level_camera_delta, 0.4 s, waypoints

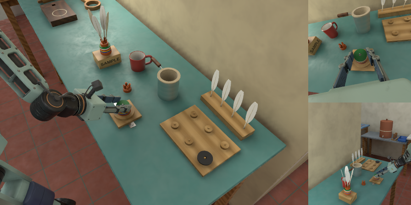R -123 621 534, 54 63 56, 72 0 -69, 48. Base. Camera 693, 0 75 66, 100 0 0

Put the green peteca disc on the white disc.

R500501500500500500512 B500500500
